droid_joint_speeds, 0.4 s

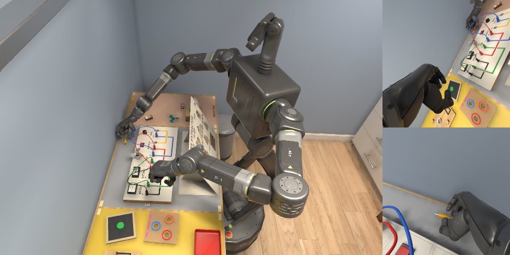R joints 55 52 -87 75 47 -16 79, 570 -290 24, 17 50 -85, 95 -31 0, 9, tips 17 30 107, 18 64 107, 6 43 75, -10 40 66, -22 39 60. L joints 99 59 -104 112 75 -42 8, 487 195 250, 19 8 -98, -65 76 -6, 9, tips 18 -30 106, 18 -64 108, 6 -44 74, -10 -40 66, -21 -39 59. Torso joints 375. Base. Camera 599 761 1118, -26 -66 -70, -94 33 4

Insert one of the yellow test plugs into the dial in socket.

[0.05, -0.09, -0.09, -0.14, 0.12, 0.07, -0.09, 0.90, 0.000, 0.000, 0.000, 0.000, 0.000, 0.000, 0.000, 0.000, 0.000, 0.000, 0.000, 0.000, 0.000, 0.000, 0.000, 0.00, 0.00, 0.00, 0.00, 0.00, 0.00, 0.00, 0.90, 0.000, 0.000, 0.000, 0.000, 0.000, 0.000, 0.000, 0.000, 0.000, 0.000, 0.000, 0.000, 0.000, 0.000, 0.000, 0.000, 0.000, 0.000, 0.000]
